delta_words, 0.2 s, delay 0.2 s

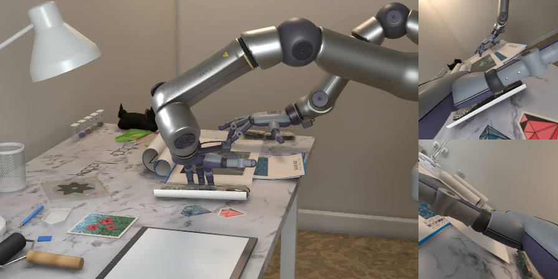R 114 558 1915, -44 90 3, -90 -44 8, 98, tips 134 1 35, 29 116 137, 6 116 137, -21 151 116. L -11 533 1465, 12 98 13, -6 14 -99, 106, tips 134 0 35, 28 -116 137, 6 -131 135, -18 -117 134. Camera 1284, 0 26 96, 100 0 0

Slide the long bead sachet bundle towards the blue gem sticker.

R right 2 down 6 tipright 1 close 2t500500500i500500501m500497500r500500500 L left 7 near 23 close 1t500500500i500501500m500500500r501501500
